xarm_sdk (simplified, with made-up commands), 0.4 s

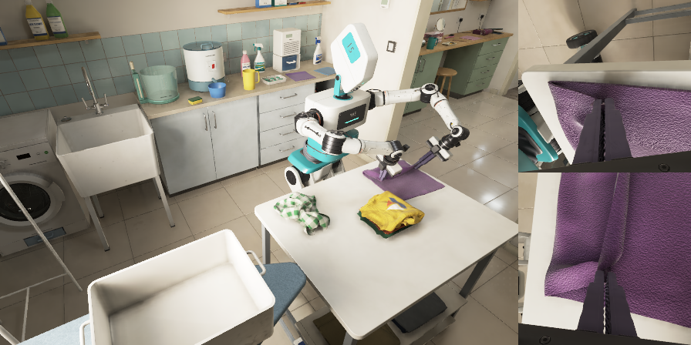R 381 16 35, -28 34 -90, 92 -17 -35, 3. L 424 247 35, -43 -27 -86, 90 -16 -40, 3. Base. Camera 1058 -1193 952, -68 45 -57, 57 82 -3
right.set_servo_cartesian([381.2, 15.6, 35.4, -158.4, -15.5, 73.4])
right.set_gripper_position(23)
left.set_servo_cartesian([424.3, 246.7, 34.6, -154.8, 18.2, 88.1])
left.set_gripper_position(19)
base.move(0.0, 0.0, 0.0)

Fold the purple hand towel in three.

right.set_servo_cartesian([379.8, 7.7, 46.2, -155.9, -13.2, 73.7])
right.set_gripper_position(3)
left.set_servo_cartesian([422.5, 239.8, 40.8, -152.4, 17.8, 88.8])
left.set_gripper_position(0)
